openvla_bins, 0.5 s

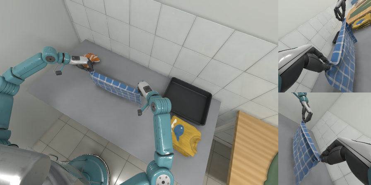R 6 -6 724, -19 16 97, -32 -94 10, 0, tips 9 45 124, 20 49 125, 5 52 127. L -312 -147 811, 23 37 90, -92 38 7, 0, tips 17 -42 125, 22 -56 127, 3 -46 124. Base. Camera 1692, 7 -47 -88

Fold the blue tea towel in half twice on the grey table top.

107 174 138 115 132 126 0 128 128 128 128 128 128 128 128 128 111 166 136 123 118 134 1 128 128 128 128 128 128 128 128 128 128 128 128
